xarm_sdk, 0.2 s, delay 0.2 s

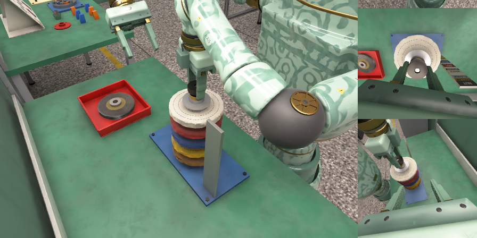R 509 -165 339, -10 73 -68, 99 13 0, 66. L 417 -17 281, 0 0 -100, 3 100 0, 45. Base. Camera 642 450 675, -25 -67 -70, -92 38 -4
right.set_servo_cartesian([509.0, -165.5, 338.9, 179.9, -47.2, 97.7])
right.set_gripper_position(513)
left.set_servo_cartesian([417.0, -16.9, 280.7, 179.9, 0.0, 178.5])
left.set_gripper_position(345)
base.move(0.0, 0.0, 0.0)

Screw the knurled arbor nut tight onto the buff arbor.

right.set_servo_cartesian([508.0, -165.1, 339.9, 179.7, -47.1, 97.7])
left.set_servo_cartesian([414.8, -18.2, 282.2, 180.3, -0.3, 123.2])
left.set_gripper_position(269)
base.move(-0.1, 0.2, 0.0)
